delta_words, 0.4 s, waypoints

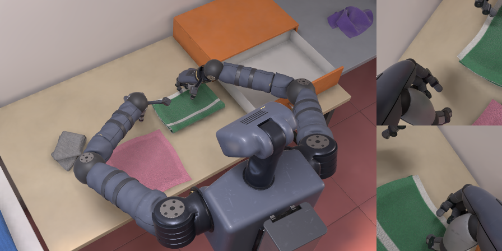R 59 1534 1281, 3 100 3, -83 1 56, 21, tips 15 22 124, 15 72 125, 6 44 74, -10 40 66, -21 39 59. L -111 1533 1175, 0 100 0, 14 0 -99, 18, tips 15 -24 124, 15 -69 125, 6 -44 73, -10 -40 65, -22 -39 59. Base. Camera 1615, 4 80 59, 100 -4 0

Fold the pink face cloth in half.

R left 97 down 16 near 121 tipnear 2 cw 2 tipleft 1 open 3t499499500i499501500m500500500r501500500l500500501 L left 103 down 17 near 118 tipnear 1 cw 2 open 5t499503500i499496500m500500501r500500501l500500501 B500500500
